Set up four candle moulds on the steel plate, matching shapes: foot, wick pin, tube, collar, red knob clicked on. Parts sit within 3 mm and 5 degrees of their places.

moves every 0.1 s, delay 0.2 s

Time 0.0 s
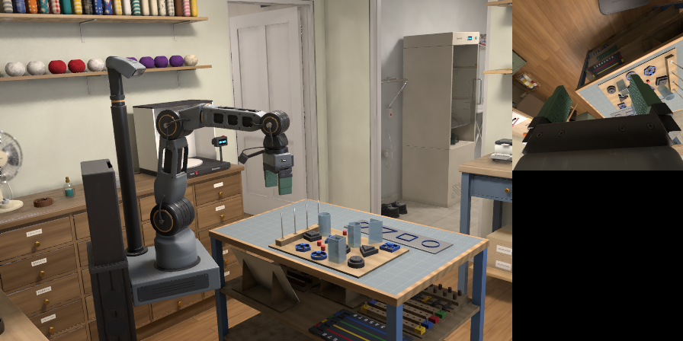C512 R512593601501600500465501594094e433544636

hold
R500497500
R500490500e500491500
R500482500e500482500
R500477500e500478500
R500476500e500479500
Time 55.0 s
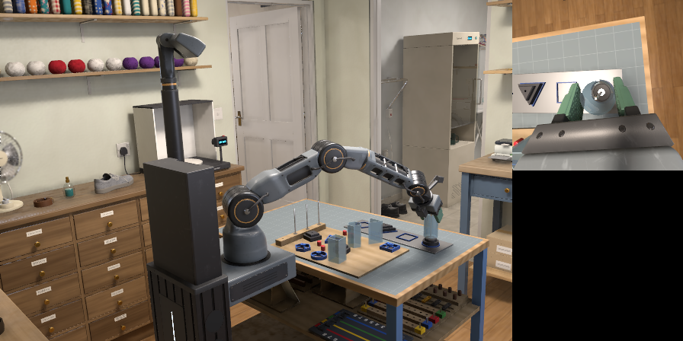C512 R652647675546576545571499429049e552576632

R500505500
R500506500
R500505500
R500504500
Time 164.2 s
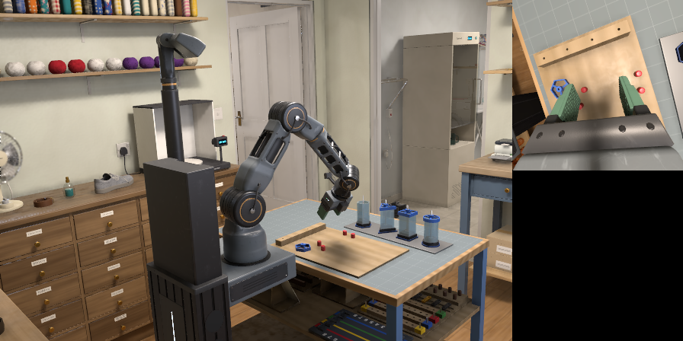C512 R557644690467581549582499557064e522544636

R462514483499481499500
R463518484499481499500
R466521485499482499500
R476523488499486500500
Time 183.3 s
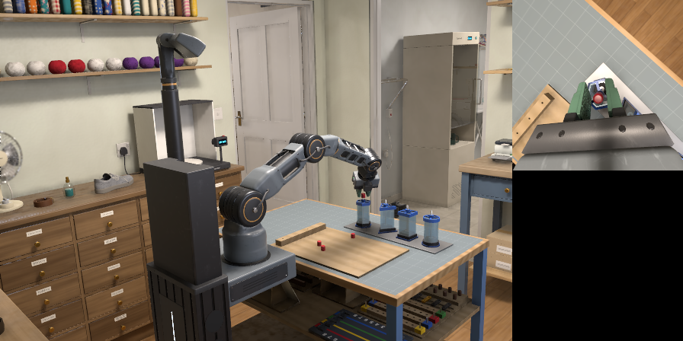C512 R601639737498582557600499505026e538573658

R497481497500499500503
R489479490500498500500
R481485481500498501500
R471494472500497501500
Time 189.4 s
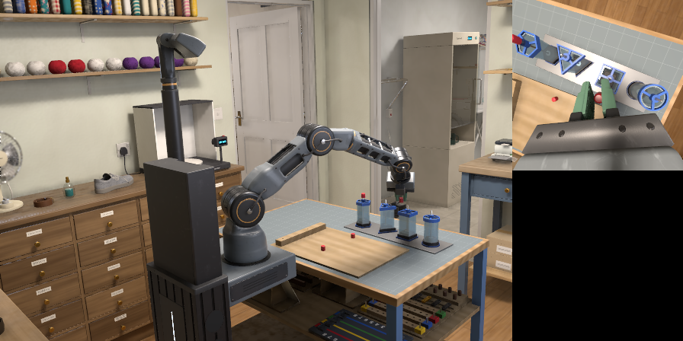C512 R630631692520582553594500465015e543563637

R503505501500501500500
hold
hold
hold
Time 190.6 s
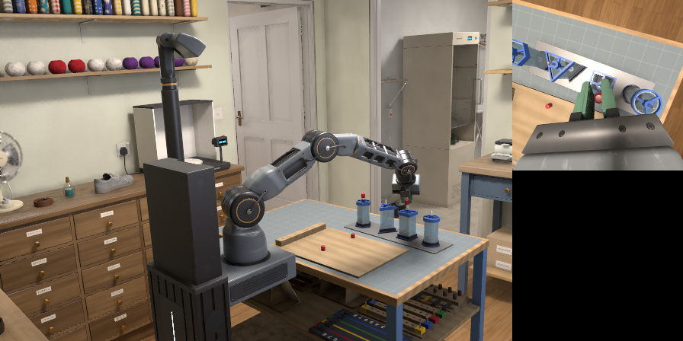C512 R634634692522582553593499463015e546569637

R503501505
R503501505
R502502505
R501502503
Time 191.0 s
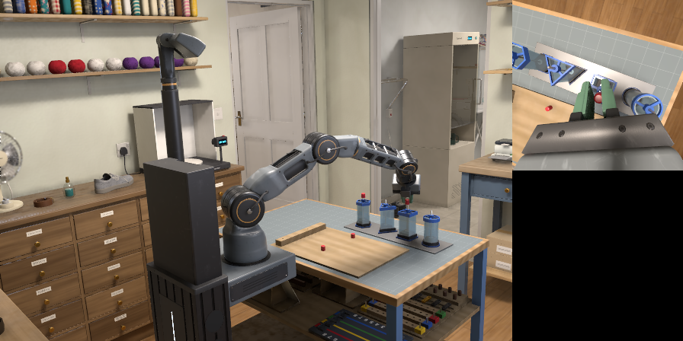C512 R635634694522582553593500463015e547571639

R501503502
R501504501
R501505500
R500505500
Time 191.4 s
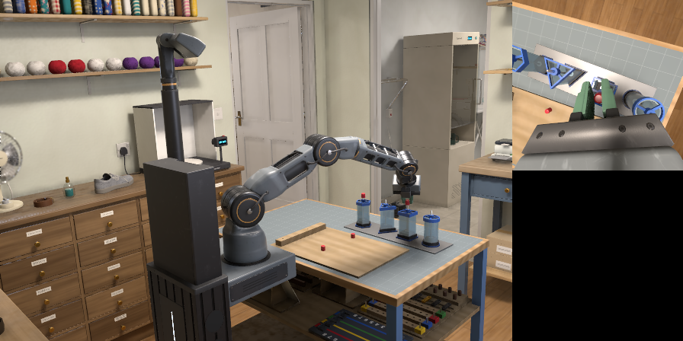C512 R635636696522582553593500463015e548572639

R500505500
R500505500
R500505500
R500506499
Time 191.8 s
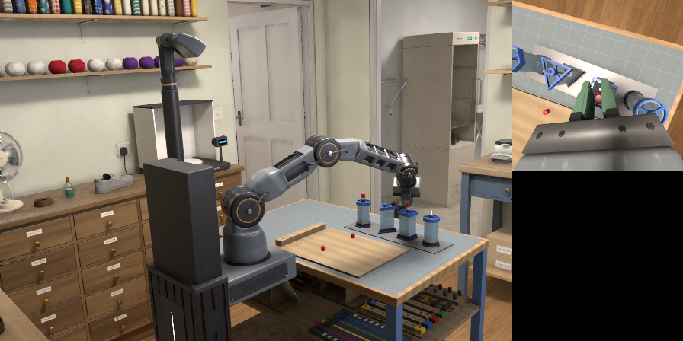C512 R636638696522582553593499463015e548573640

R500508500
R500510500
R500512500
R500514500
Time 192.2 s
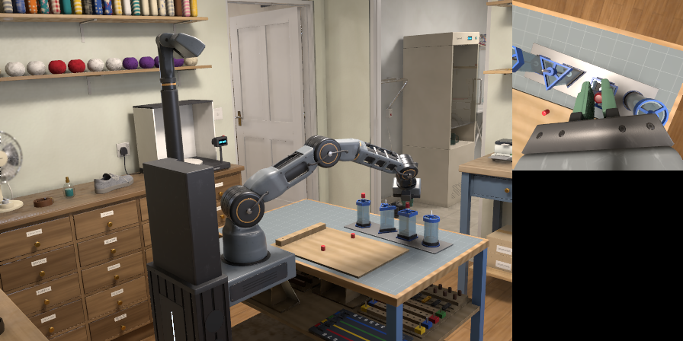C512 R636638696522581554593499463015e549574640

R500517500
R501501501
R500501501499500501500
hold
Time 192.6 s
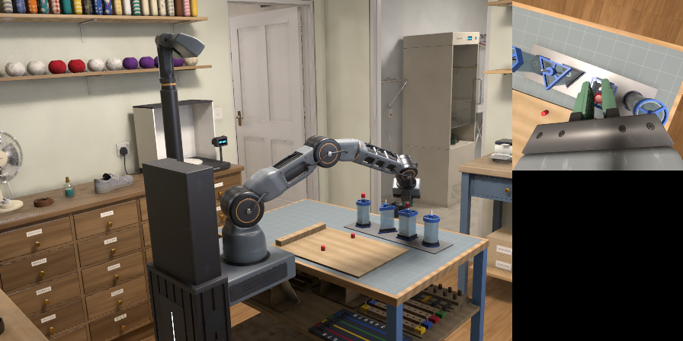C512 R636638695523581554593499463015e549574640

hold
hold
hold
R500497500
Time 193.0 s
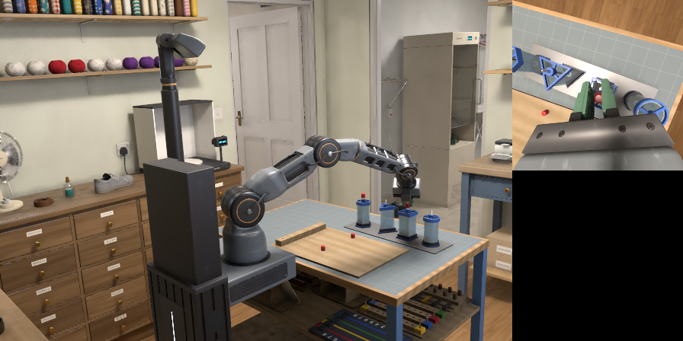C512 R636638696522582553593499463015e548573640

R500494500
R500494500
hold
R500504500
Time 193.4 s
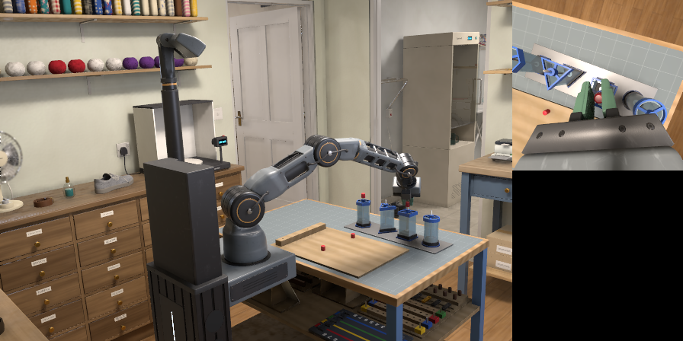C512 R636637696522582553593499463015e548573640

R500509500
R500512500
R500512500
R500516500
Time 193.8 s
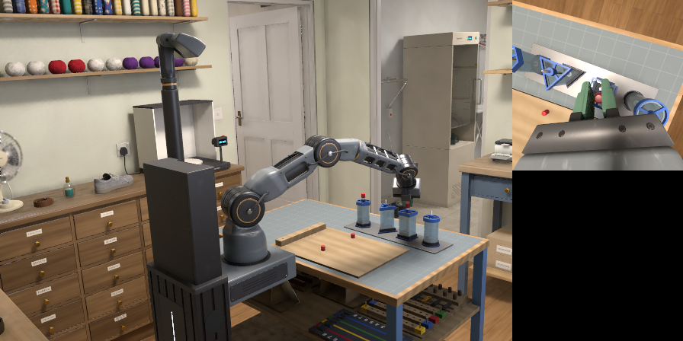C512 R636638696522582553593499463015e548573640

hold
R500510500
R500503500499499502511
R500501501
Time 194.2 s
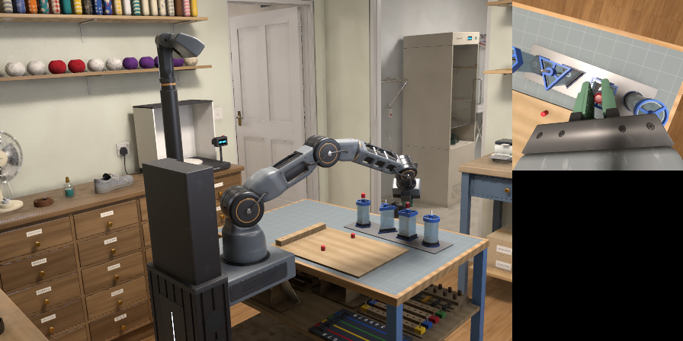C512 R636638696523581554593498463015e549573640

R500501500499500500500
hold
hold
hold
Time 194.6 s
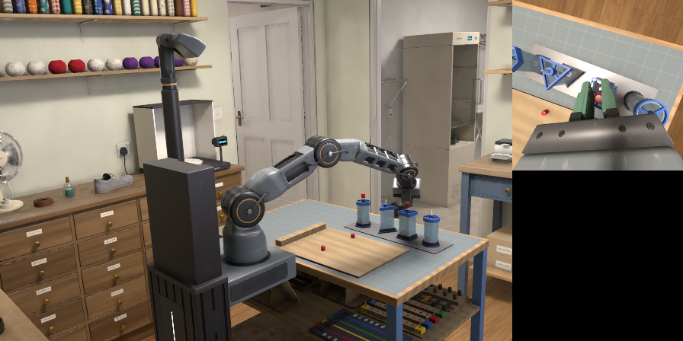C512 R636638696522582553593499463015e548573640

hold
hold
hold
hold
hold
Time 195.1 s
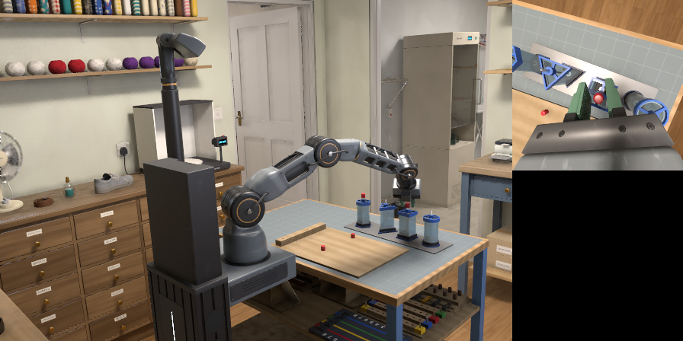C512 R636639696522582553593499463026e548573640

hold
R499490500
R497481501500500500503
R490479501500499500500
R480485502500498500500
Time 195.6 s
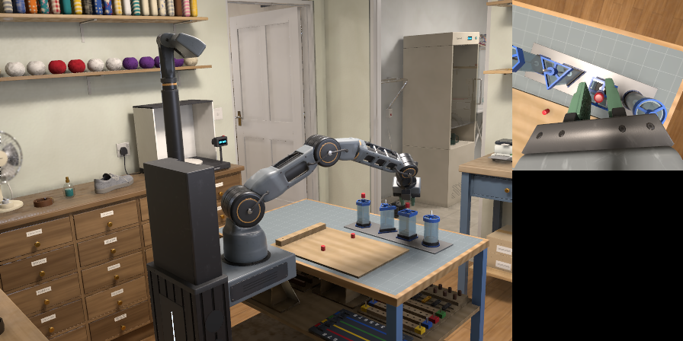C512 R636636696522582553593499463026e548573639

R468494504500496500500
R458504506500495501500
R453513506500495501500
R452518505500495500500
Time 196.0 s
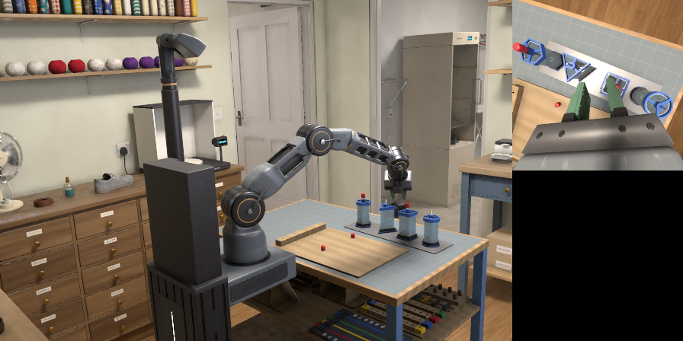C512 R625631697520582554594499467029e542563639

R453521505500494500500
R454524505500494501500
R456526505500494501500
R458528505500494500500
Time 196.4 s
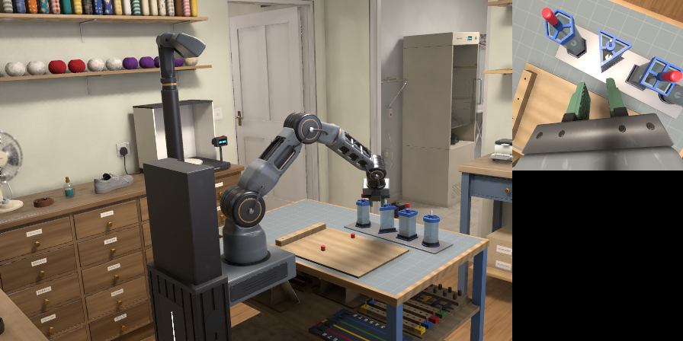C512 R605639700516582556597499474029e533554639

R463532504500494500500
R471534503499495501500
R483529502
R491522501500499500500
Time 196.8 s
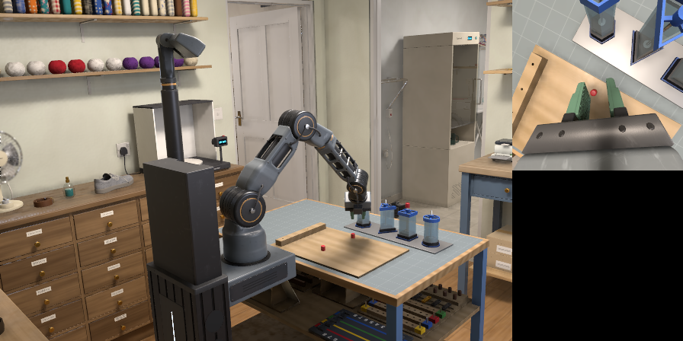C512 R588652702511582557598499482029e530552642

R497513500
R500506500
hold
hold
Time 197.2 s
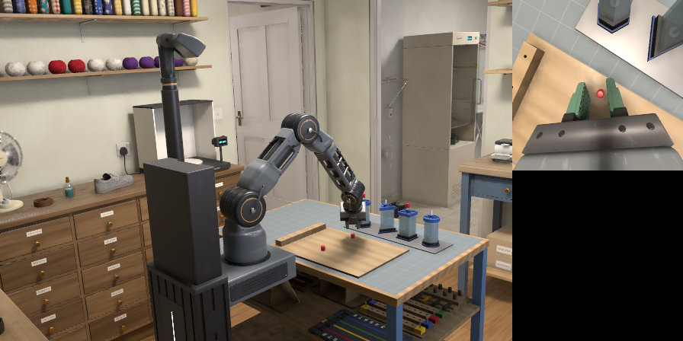C512 R585660702510582556599499484029e532555644

R500500500
hold
R500501500
R500508500
R500515500
R501517500
R500515500
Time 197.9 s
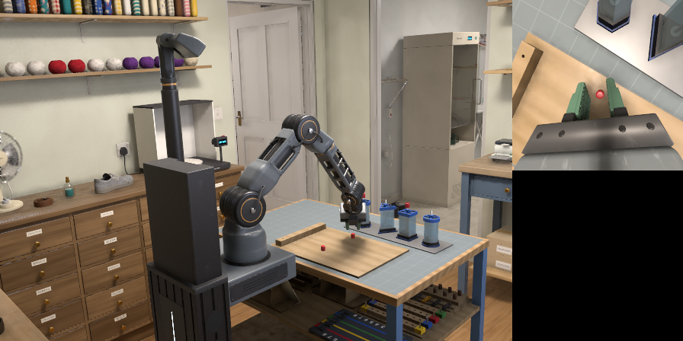C512 R585662702510582556599499484029e533556645

R500509500
hold
hold
hold
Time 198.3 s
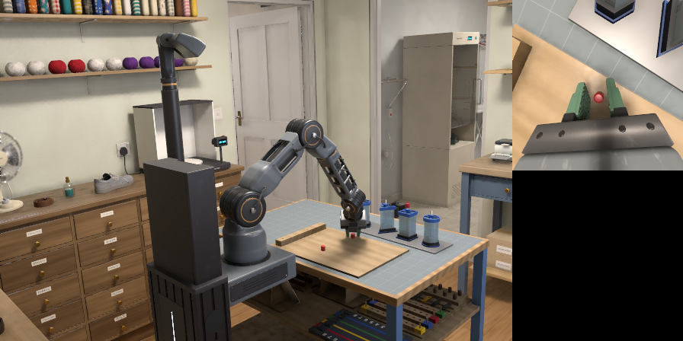C512 R585668702510582556599499484029e535560646

R500500500500500500471
hold
hold
hold
hold
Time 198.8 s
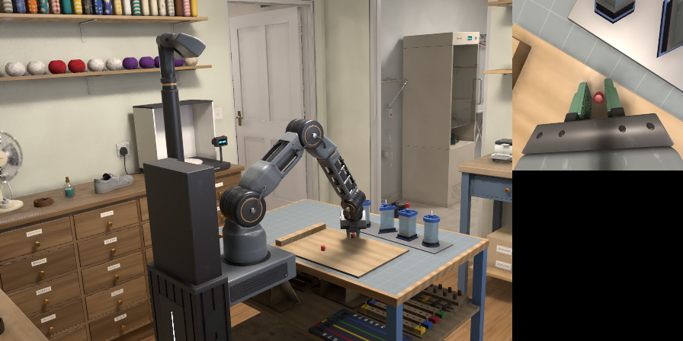C512 R585668702510582556599499484020e535560647

hold
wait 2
R501488500
R504475501
R512463504
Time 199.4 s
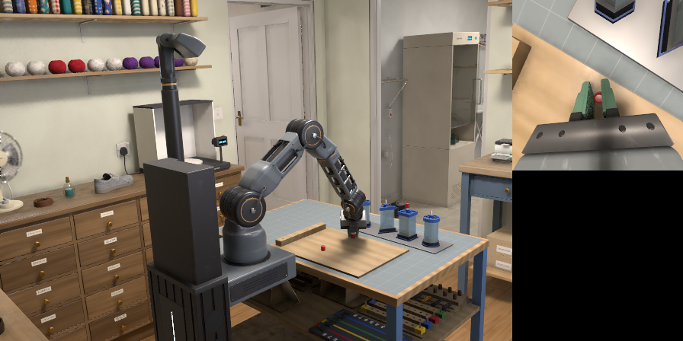C512 R585668702510582556599499484015e535560647

R522458507
R530457510
R535459512
R539463513
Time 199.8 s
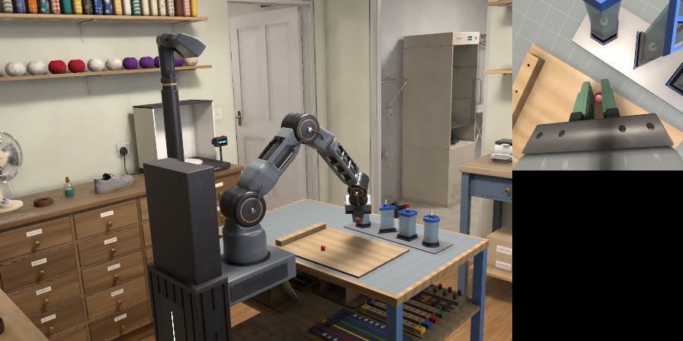C512 R592651704510582556599499484015e532554644

R542466514
R540471513
R537477513
R528491510
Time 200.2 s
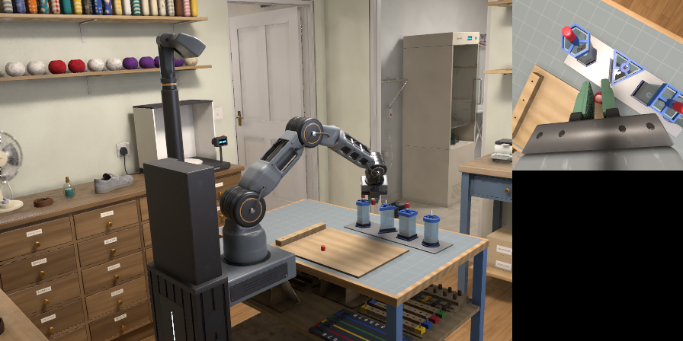C512 R608636710509582556599500484015e535558644

R519503507
R509506503
R503504501
hold
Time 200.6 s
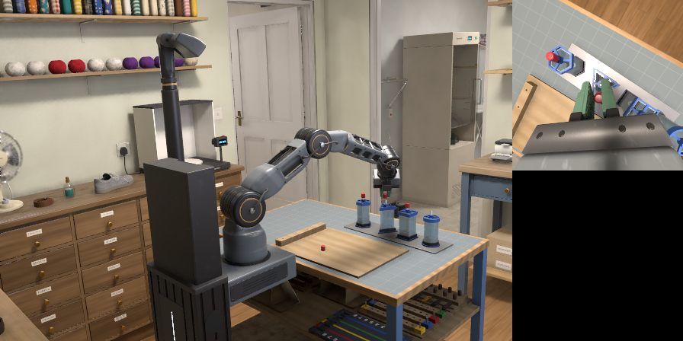C512 R619633713509582556599500484015e542567646

hold
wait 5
R500500501
R501500503
R501501505
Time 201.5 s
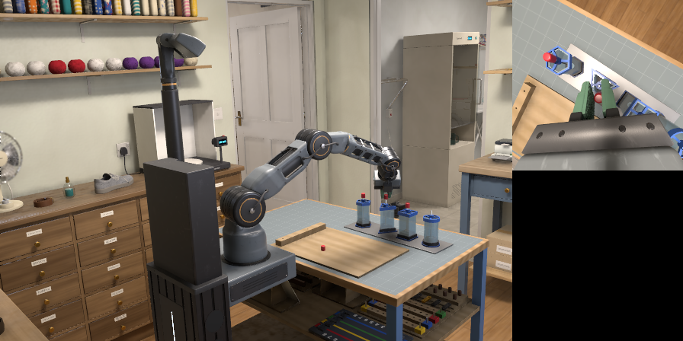C512 R619634713510582556599499484015e542568646

R501501506
R501501506
R501501506
R501502505
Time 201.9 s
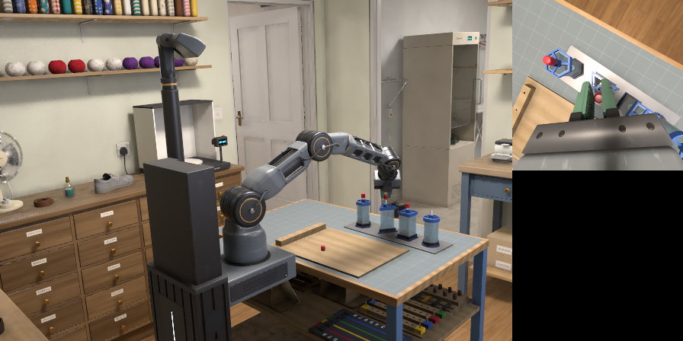C512 R619634715510582556599499484015e543570647

R501502503
R500503502
R500504501
R500505500
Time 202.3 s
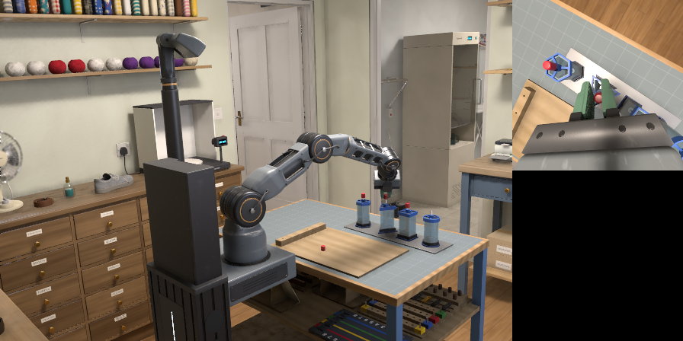C512 R620635717510582556599499484015e543572648

R501506500
R500505500
R500505500
R500505500
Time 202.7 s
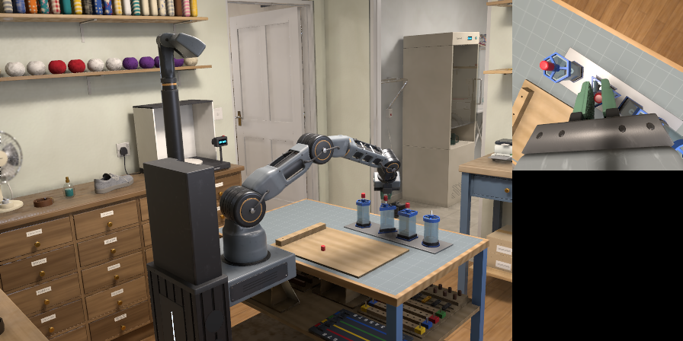C512 R620637717510582556599499484015e544573649

R500506499
R500508500500500500500
R500510500
R500512500
